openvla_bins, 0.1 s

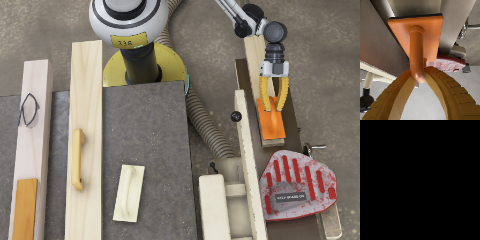R 316 -34 1585, 0 99 17, 99 -2 14, 17. Camera 2349, -5 -44 -90

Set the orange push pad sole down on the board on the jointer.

129 131 133 128 128 128 23
